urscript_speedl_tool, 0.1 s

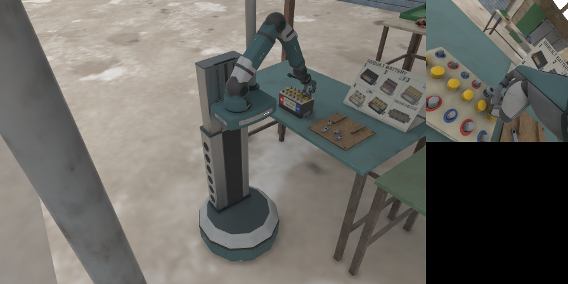R 503 962 1647, -1 100 1, 85 0 53, 6, tips 18 32 106, 18 61 108, 6 45 65. Base. Camera 1919, -5 61 79, 100 9 0

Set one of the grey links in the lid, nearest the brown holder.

speedl(in_tool([0.001, 0.000, 0.020, 0.00, 0.00, 0.00]), a=5)
rq_move(247)
set_thumb([0.000, 0.000, 0.000])
set_index([0.000, 0.000, 0.000])
set_middle([0.000, 0.000, 0.000])
set_base([0.000, 0.000, 0.00])
